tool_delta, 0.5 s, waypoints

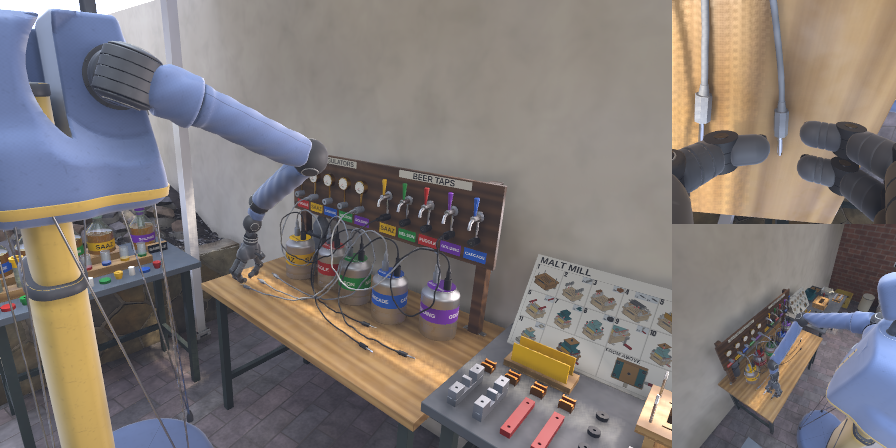R -375 794 1660, -16 98 8, -61 -3 -79, 22, tips 0 -23 159, 15 22 160, -15 22 160. Base. Camera 845, 1 31 95, 100 -2 0

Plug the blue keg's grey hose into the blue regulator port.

R519493545500501499501t500499500i500500500m500500500 B500500500
